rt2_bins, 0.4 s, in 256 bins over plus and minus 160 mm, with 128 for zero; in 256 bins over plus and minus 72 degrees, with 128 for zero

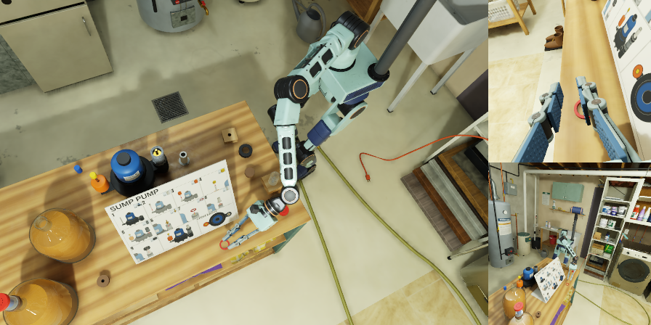R 730 443 84, 85 11 -52, 13 -99 0, 23. Base. Camera 903 654 1388, -25 -33 -91, -88 46 8

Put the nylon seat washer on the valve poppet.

0 128 128 128 128 128 128 213 130 144 123
